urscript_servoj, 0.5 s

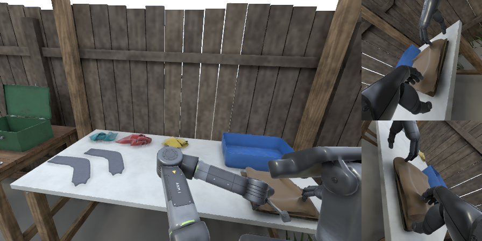R joints 98 87 -78 133 78 -45 3, 462 -262 78, 34 0 -94, 67 70 25, 62, tips 15 8 124, 21 86 126, 4 86 125, -12 86 122, -27 88 109. L joints 117 26 -95 131 47 -70 66, 443 -33 80, 34 0 -94, -66 71 -24, 63, tips 15 -8 124, 21 -86 125, 4 -86 125, -13 -86 122, -28 -89 109. Torso joints 143. Base. Camera -141 254 641, 93 11 -35, 13 -99 4
servoj([1.7154, 1.5148, -1.3577, 2.3254, 1.3625, -0.7822, 0.0604]) # right
rq_move(89) # right
set_thumb([0.015, 0.008, 0.124]) # right
set_index([0.021, 0.086, 0.126]) # right
set_middle([0.004, 0.086, 0.125]) # right
set_ring([-0.012, 0.086, 0.122]) # right
set_little([-0.027, 0.088, 0.109]) # right
servoj([2.0371, 0.4601, -1.6591, 2.2871, 0.8271, -1.2260, 1.1563]) # left
rq_move(88) # left
set_thumb([0.015, -0.008, 0.124]) # left
set_index([0.021, -0.086, 0.125]) # left
set_middle([0.004, -0.086, 0.125]) # left
set_ring([-0.013, -0.086, 0.122]) # left
set_little([-0.028, -0.089, 0.109]) # left
set_torso([0.143])
set_base([0.000, 0.000, 0.0000])

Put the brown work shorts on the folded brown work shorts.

servoj([1.8530, 1.3986, -1.2642, 2.1652, 1.6386, -1.0860, 0.0178]) # right
set_index([0.021, 0.086, 0.125]) # right
set_ring([-0.013, 0.086, 0.122]) # right
set_little([-0.028, 0.087, 0.109]) # right
servoj([2.1320, 0.5278, -1.5369, 2.1358, 1.2613, -1.1511, 0.8950]) # left
rq_move(87) # left
set_thumb([0.015, -0.007, 0.124]) # left
set_little([-0.028, -0.090, 0.109]) # left
